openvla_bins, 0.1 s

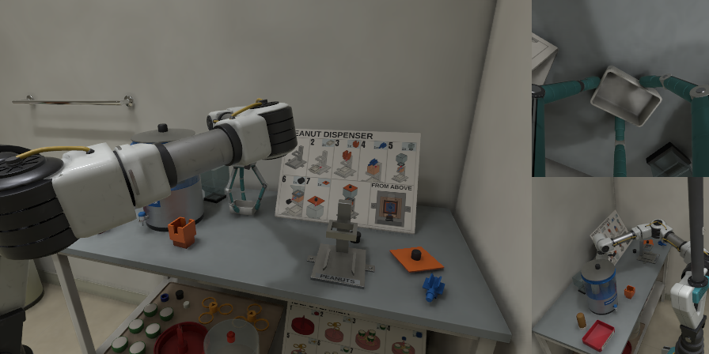R -67 97 1054, 3 94 34, -96 -7 27, 60, tips 0 -37 200, 32 18 200, -32 17 200. Base. Camera 480, -3 -94 -35

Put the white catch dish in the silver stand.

130 125 121 128 136 131 66 128 128 128 128 128 128 128 128 128 128 128 128
